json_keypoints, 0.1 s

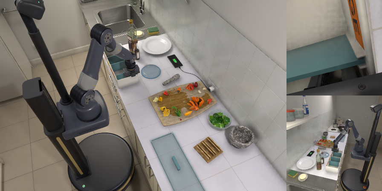R 423 195 19, 1 0 -100, 100 1 1, 21. Base. Camera 119 -925 1226, 21 60 -77, 93 -37 -4
{"arm": {"points": [422.2, 195.0, 138.6, 403.0, 194.7, 18.4, 443.6, 195.4, 18.8]}, "base": [0.0, 0.0, 0.000]}

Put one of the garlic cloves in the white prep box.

{"arm": {"points": [422.2, 195.1, 138.5, 400.7, 194.8, 18.3, 445.3, 195.4, 18.7]}}
